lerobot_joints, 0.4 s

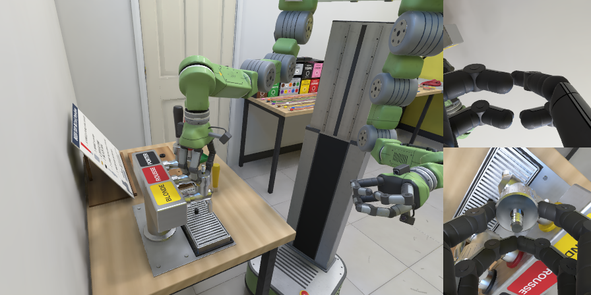R joints -11 35 41 27 133 130 124, 644 -87 241, -1 0 -100, 94 35 0, 33, tips 19 -24 145, 18 25 145, -18 5 139, -18 -5 140. L joints 40 -13 4 118 93 -78 -154, 522 280 286, 92 -36 -16, 40 85 35, 0, tips 0 0 147, 18 -11 108, -18 -11 108, -18 11 108. Torso joints 835. Base. Camera 1010 352 605, -64 -62 -45, -71 70 4
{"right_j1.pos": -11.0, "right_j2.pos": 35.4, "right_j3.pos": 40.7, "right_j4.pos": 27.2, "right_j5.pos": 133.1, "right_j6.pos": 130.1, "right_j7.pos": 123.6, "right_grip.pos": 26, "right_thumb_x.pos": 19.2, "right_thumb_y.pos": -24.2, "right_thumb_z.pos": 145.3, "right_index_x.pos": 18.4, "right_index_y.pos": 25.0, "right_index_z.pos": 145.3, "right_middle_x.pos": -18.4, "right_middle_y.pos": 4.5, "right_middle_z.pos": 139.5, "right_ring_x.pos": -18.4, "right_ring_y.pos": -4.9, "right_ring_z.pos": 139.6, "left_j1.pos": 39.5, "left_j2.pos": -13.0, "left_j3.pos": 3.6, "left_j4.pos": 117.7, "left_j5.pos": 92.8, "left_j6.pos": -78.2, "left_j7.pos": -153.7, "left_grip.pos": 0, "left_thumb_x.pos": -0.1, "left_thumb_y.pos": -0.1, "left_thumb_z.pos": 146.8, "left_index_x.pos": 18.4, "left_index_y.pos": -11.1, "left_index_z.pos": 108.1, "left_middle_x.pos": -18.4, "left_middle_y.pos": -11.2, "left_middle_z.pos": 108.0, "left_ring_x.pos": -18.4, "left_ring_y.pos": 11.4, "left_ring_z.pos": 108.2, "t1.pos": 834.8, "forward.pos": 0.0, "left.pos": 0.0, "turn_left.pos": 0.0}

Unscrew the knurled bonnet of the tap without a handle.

{"right_j1.pos": -12.0, "right_j2.pos": 39.7, "right_j3.pos": 41.9, "right_j4.pos": 17.3, "right_j5.pos": 137.8, "right_j6.pos": 122.3, "right_j7.pos": 76.8, "right_grip.pos": 14, "right_thumb_x.pos": 18.8, "right_thumb_y.pos": 13.6, "right_thumb_z.pos": 125.5, "right_index_x.pos": 18.4, "right_index_y.pos": -26.8, "right_index_z.pos": 113.3, "right_middle_x.pos": -18.4, "right_middle_y.pos": -24.2, "right_middle_z.pos": 119.3, "right_ring_x.pos": -18.4, "right_ring_y.pos": 24.0, "right_ring_z.pos": 119.6, "left_j1.pos": 39.6, "left_j2.pos": -12.5, "left_j3.pos": 2.8, "left_j4.pos": 118.1, "left_j5.pos": 92.8, "left_j6.pos": -78.3, "left_j7.pos": -153.6, "left_grip.pos": 0, "left_thumb_x.pos": -0.1, "left_thumb_y.pos": -0.1, "left_thumb_z.pos": 146.9, "left_index_x.pos": 18.4, "left_index_y.pos": -11.7, "left_index_z.pos": 108.7, "left_middle_x.pos": -18.4, "left_middle_y.pos": -11.8, "left_middle_z.pos": 107.8, "left_ring_x.pos": -18.4, "left_ring_y.pos": 11.4, "left_ring_z.pos": 108.7, "t1.pos": 834.4, "forward.pos": 0.1, "left.pos": 0.2, "turn_left.pos": 0.0}
